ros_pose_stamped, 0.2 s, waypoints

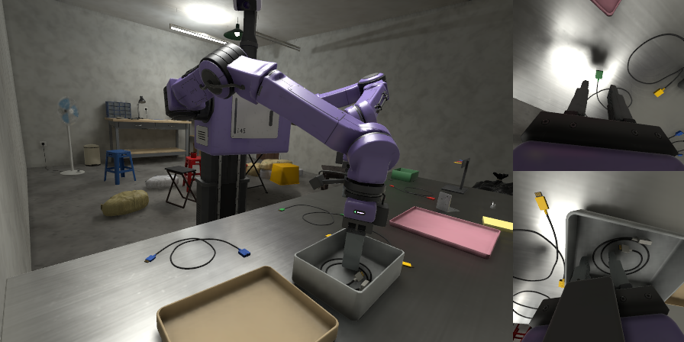R 621 -85 21, 0 0 -100, 52 -85 0, 37. L 454 118 77, 0 0 -100, 53 -85 0, 36. Base. Camera 871 -493 277, -80 55 -22, 55 83 6
right_pose: {position: {x: 0.6215, y: -0.0852, z: 0.0206}, orientation: {x: -0.963, y: -0.271, z: 0.002, w: 0.000}}
right_gripper: {position: 0.0370}
left_pose: {position: {x: 0.4538, y: 0.1181, z: 0.0771}, orientation: {x: 0.961, y: 0.277, z: -0.001, w: 0.001}}
left_gripper: {position: 0.0359}
base: {forward: 0.0000, left: 0.0000, turn_left: 0.000}

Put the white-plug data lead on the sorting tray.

right_pose: {position: {x: 0.6213, y: -0.0851, z: 0.0156}, orientation: {x: -0.964, y: -0.265, z: -0.002, w: 0.001}}
left_pose: {position: {x: 0.4537, y: 0.1180, z: 0.0771}, orientation: {x: 0.962, y: 0.272, z: 0.001, w: 0.003}}
base: {forward: -0.0004, left: 0.0000, turn_left: 0.000}
